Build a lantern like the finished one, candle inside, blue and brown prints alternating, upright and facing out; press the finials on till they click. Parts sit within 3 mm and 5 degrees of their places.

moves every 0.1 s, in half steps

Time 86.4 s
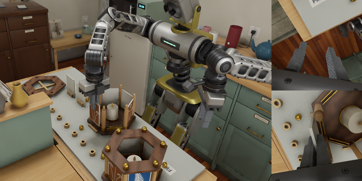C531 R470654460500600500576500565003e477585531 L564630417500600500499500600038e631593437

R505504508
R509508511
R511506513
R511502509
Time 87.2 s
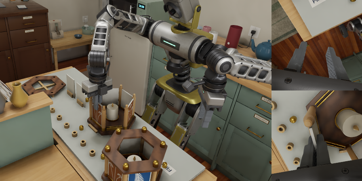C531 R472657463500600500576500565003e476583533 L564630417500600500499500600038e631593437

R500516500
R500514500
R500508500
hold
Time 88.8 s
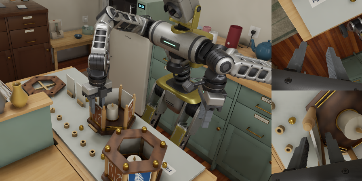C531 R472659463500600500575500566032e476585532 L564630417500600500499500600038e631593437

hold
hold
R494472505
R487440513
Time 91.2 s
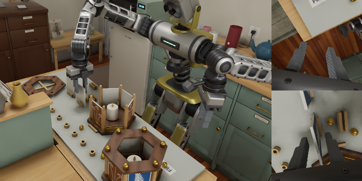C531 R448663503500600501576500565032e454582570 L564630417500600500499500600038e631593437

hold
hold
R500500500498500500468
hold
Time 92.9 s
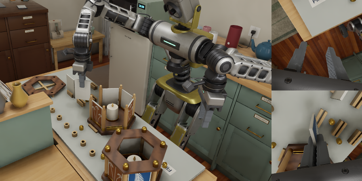C531 R451654499500600500507500600003e454582570 L564630417500600500499500600038e631593437

R514500483500428500500
R514500483500426500500e502506484
R514500481500426500500e504502483
R514500481500428500500
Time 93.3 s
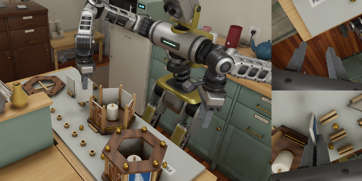C531 R454654495500600500455500589003e455583566 L564630417500600500499500600038e631593437

R514500483500428500500
R514500483500426500500
R514500483500428500500
R518500480500432500500
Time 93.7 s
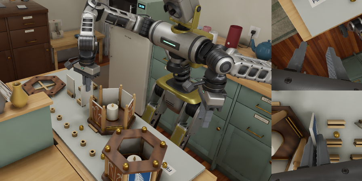C531 R458654492500600500416500554003e455586563 L564630417500600500499500600038e631593437

R522502474500438500500
R532502461500462500500
R542500454
R531500467500498500500
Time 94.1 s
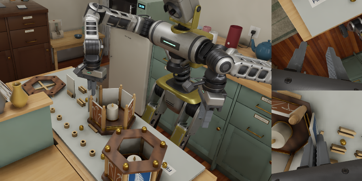C531 R465654484500600500406500533003e457587555 L564630417500600500499500600038e631593437

hold
hold
hold
R508504497
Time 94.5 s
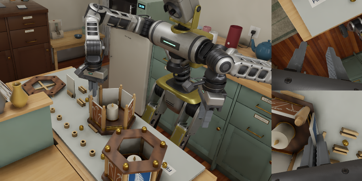C531 R465655483500600500406500533003e458587554 L564630417500600500499500600038e631593437

R514506495
R516506494
R514504495
R508504497
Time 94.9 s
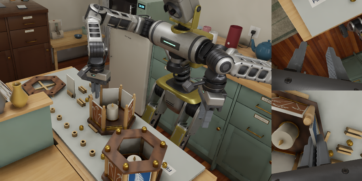C531 R469656482500600500406500533003e459588552 L564630417500600500499500600038e631593437

R504506500
R500510500
R500514500
R500514500
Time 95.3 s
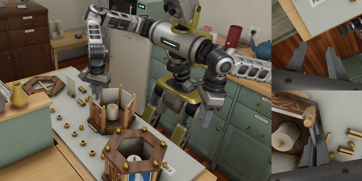C531 R469658482500600500406500533003e459589552 L564630417500600500499500600038e631593437

R500514500
hold
hold
R500500500
hold
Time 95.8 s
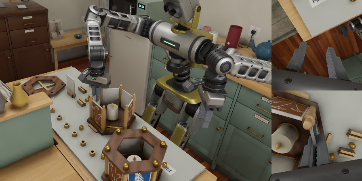C531 R469660482500600500406500533003e459589552 L564630417500600500499500600038e631593437

R500500500500500500529
hold
hold
hold
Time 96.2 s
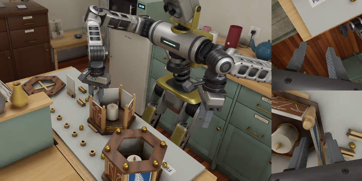C531 R469660482500600500406500533032e459589552 L564630417500600500499500600038e631593437

hold
hold
hold
hold
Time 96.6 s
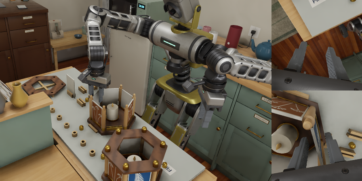C531 R469660482500600500406500533032e459589552 L564630417500600500499500600038e631593437

hold
R500472498500490500500
R498442500500476500500
R489420509500460500500e502466520
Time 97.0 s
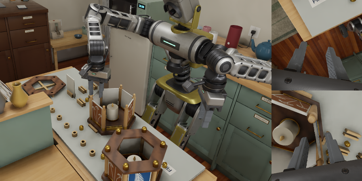C531 R468652482500600500402500521032e459587552 L564630417500600500499500600038e631593437

R476420524500450500500e497466532
R456448546500446500500e485480552
R442484566500448500500
R433510575502452500500
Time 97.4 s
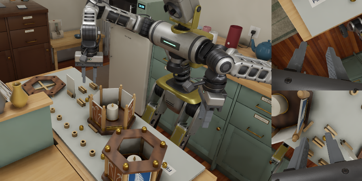C531 R458643493500600500401499484032e456583563 L564630417500600500499500600038e631593437

R433520575502456500500
R435526575500460500500
R435526575500460500500
R433524575500460500500
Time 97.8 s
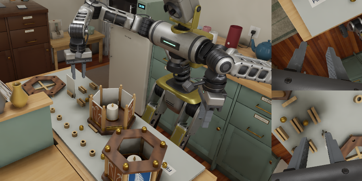C531 R444648509500600500411500455032e451588579 L564630417499600500499500600038e631593438

R437524571500460500500
R446522562502464500500
R457516550502472500500
R475510529500484500500
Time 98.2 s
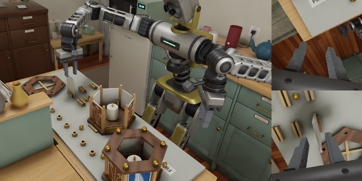C531 R433652521500600500424500435032e450593590 L564630417499600500499500600038e631593438

hold
hold
hold
R500498500
hold
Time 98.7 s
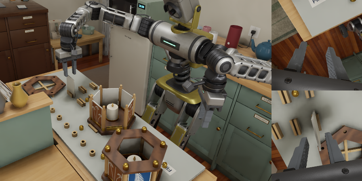C531 R433652521500600500424500435032e450593591 L564630417500600500499500600038e631593437

R500498500
Re502490498
hold
hold
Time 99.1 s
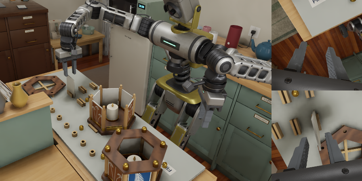C531 R433652521500600500424500435032e450592591 L564630417500600500499500600038e631593437

hold
R500528500
R500556502
R500558502
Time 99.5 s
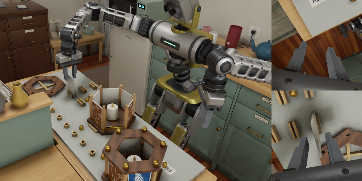C531 R433659521500600500424500435032e449594591 L564630417500600500499500600038e631593437

R500542502
R500522500
hold
hold
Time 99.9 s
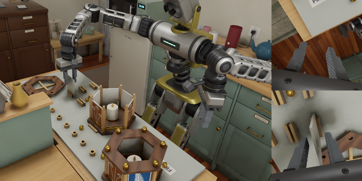C531 R433663521500600500424500435032e449597591 L564630417500600500499500600038e631593437

R500498500500502500468
hold
R500500500500500500500
hold
hold
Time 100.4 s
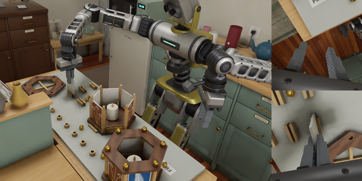C531 R433663521500600500424500435003e449597591 L564630417500600500499500600038e631593437

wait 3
R500502500
hold
hold
R500478500
R502450498500504500500
R507420491500526500500
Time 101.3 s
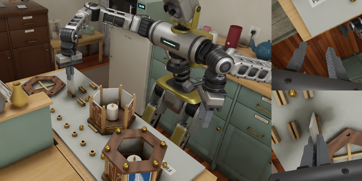C531 R433656521500600500422500438003e449595591 L564630417500600500499500600038e631593437

R514408481500552500500
R531412463500566500500
R545426445502570500500e511452451
R557444428502568500500e516452434
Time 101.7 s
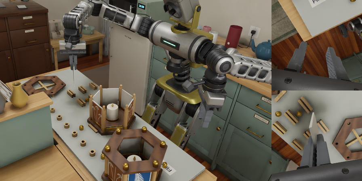C531 R440639512500600500402500480003e451586585 L564630417500600500499500600038e631593437

R564458419500566500500
R568466415500564500500
R568466415500564500500
R570466415498564500500
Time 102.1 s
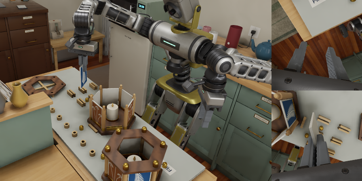C531 R455631494500600501404500527003e456579568 L564630417500600500499500600038e631593437

R570466415498564500500
R568468415500564500500
R568468415500562500500
R568466415498562500500
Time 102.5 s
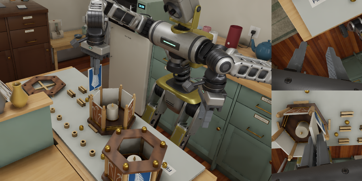C531 R470624476500600501426500567003e466574550 L564630417500600500499500600038e631593437

R568466417498564500500
R568468417500564500500
R566476417500564500500
R561502426498558500500
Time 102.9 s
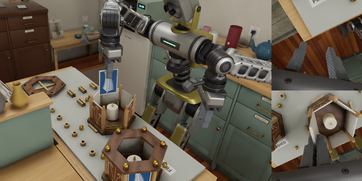C531 R484618459500600500464500593003e483574532 L564630417500600500499500600038e631593437

R550534439498550500500
R531570463500530500500
R517598484
R506612499e472528503
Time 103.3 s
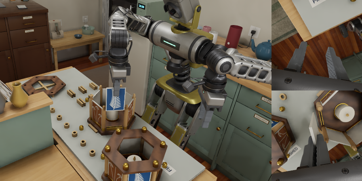C531 R491635452500600501482500598003e490581524 L564630417500600500499500600038e631593437

R502612504
R500598504
R502578504
R500544504
